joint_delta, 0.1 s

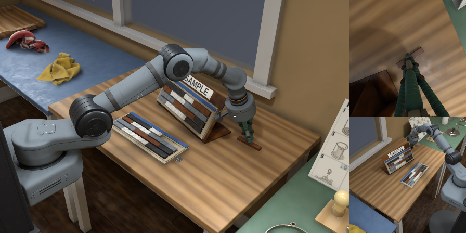R joints 33 -13 58 65 -13 43 -40, 731 -294 25, 31 -14 -94, 15 -97 20, 2. Torso joints 742. Base. Camera -255 -853 875, 59 57 -57, 70 -71 1

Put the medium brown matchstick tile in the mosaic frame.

R511490479552508465512498
